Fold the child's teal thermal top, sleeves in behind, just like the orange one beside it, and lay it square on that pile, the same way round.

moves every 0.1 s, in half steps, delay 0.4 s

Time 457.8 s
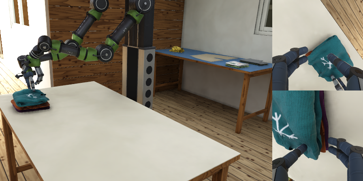C517 R332631656531588465454546576047t500468645i512531646m488531646e384565721 L354601605492599493402494518044t500531645i512470647m488470646e455562639

R504476502
R504470504
R504466504
R502460506502500502500
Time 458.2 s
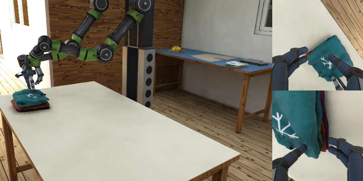C517 R332630656531588465454546576047t500468645i512531646m488531646e384565722 L354601605492599493402494518044t500531645i512470647m488470646e455562639

R502456506506500506500
R505454510508500507500
R507452512511500509500
R505450516511500509500
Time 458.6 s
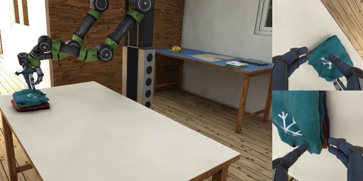C517 R332625657531588465454546576047t500468645i512531646m488531646e386567722 L354601605492599493402494518044t500531645i512470647m488470646e455562639

R505450516511500509500
R505454518508500507500
R503456516508500507500
R503460516508500505500
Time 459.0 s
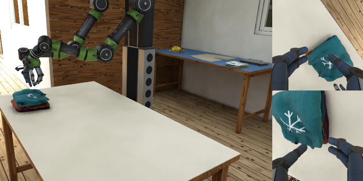C517 R332618658527591469453540578047t500468645i512531646m488531646e389569723 L354601605492599493402494518044t500531645i512470647m488470646e455562639

R503466514506500506500
R505474512504500504500
hold
hold
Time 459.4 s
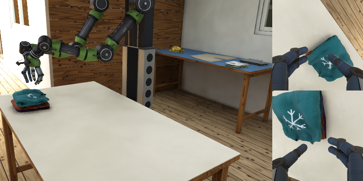C517 R333610661523594474451534580047t500468645i512531646m488531646e391570724 L354601605492599493402494518044t500531645i512470647m488470646e454562639

hold
hold
R506494502t500492500i500508500m500508500 L510496501t500508500i500492500m500492500
R508492507498500502500t500483500i500517500m500516500 L518494505t500517500i500484500m500484500
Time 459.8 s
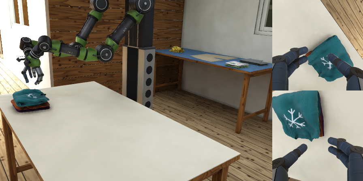C517 R333606663521595477450531581047t500468645i512531646m488531646e392570724 L354601605492599493402494518044t500531645i512470647m488470646e454562639

R513490511498500504500t500476500i500524500m500524500 L526492506498502502500t500524500i500476500m500477500
R515488515498502506500t500476500i500526500m500524500 L533490508t500526500i500474500m500475500
R515484517499502508500t500482500m500519500 L537488510498504502500t500519500i500480500m500480500
R517484521499502508500 L543488509498504502500t500511500
R519482523497500510500 L547486511496504502500
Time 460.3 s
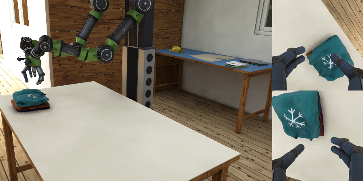C517 R333606664520595476450531581067t500457645i512542647m488541647e392570725 L355600605492599493402494518065t500542645i512460647m488460647e455562639

R520482525497500510500 L551486513496504502500
R522480527497502510500 L553484515496504502500
R522480529497502510500 L557484514496504504500
R524478529497502512500 L559484514496506504500
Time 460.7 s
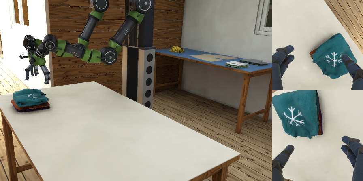C517 R336603667515596475450529581111t500435646i512563647m488564647e397573727 L362598607490599491402492520111t500565646i512437647m488437647e462567641

R524478531497502512500 L561484514496506502500
R524476531497502512500 L561482514496506502500
R524478531495502512500 L561482516496506502500
R524478531495502512500 L561482516496504502500
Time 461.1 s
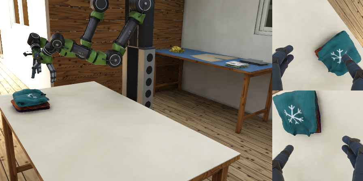C517 R338601671509596473449528581112t500435645i512563646m488564647e401575730 L370596609488599489403491522112t500565646i512437647m488437647e467571643

R524478531497500512500 L559484514496504502500
R524480529497500510500 L557484514496504502500
R522480527497502510500 L555486513496506502500
R520482525497502510500 L551486513
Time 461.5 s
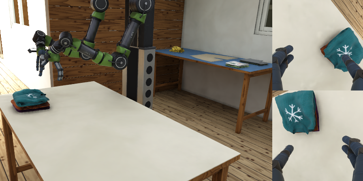C517 R342597676502596471448526581112t500435645i512563646m488564647e408578733 L380593611486598487404490526112t500565646i512437647m488437647e475575646

R517482523497502510500 L547486511498504502500
R517484521499500508500 L543488511498504502500
R515486519498500506500 L537490510
R513488515498500506500 L531492508498502502500
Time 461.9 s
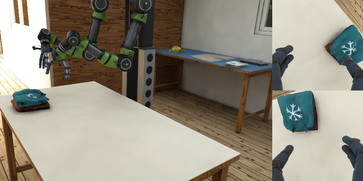C517 R346593682495595468447524581112t500435645i512563646m488564647e415580736 L390590614484598485405489529112t500565646i512437647m488437647e485578650

R511490513 L526492506498502502500
hold
hold
L504498502
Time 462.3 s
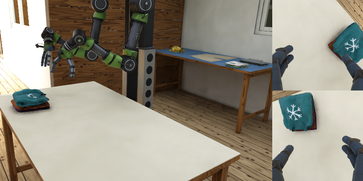C517 R348591685490594467446523581112t500435645i512563646m488564647e418581738 L396589615482597485406488531112t500565646i512437647m488437647e490580652

hold
hold
hold
hold
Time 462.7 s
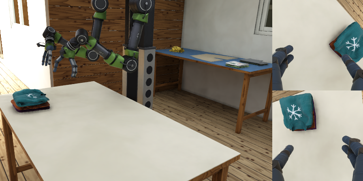C517 R348590686489594467446522581112t500435645i512563646m488564647e419581738 L398588616482597484406487532112t500565646i512437647m488437647e491580652

hold
hold
hold
hold
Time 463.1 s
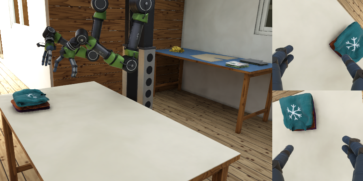C517 R348590686489594467446522581112t500435645i512563646m488564647e419581738 L398588616482597484406488532112t500565646i512437647m488437647e491580652

hold
hold
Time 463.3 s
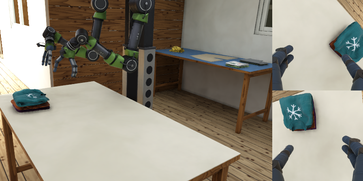C517 R348590686489594467446522581112t500435645i512563646m488564647e419581738 L398588616482597484406488532112t500565646i512437647m488437647e491580652

hold
hold
hold
hold
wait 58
done
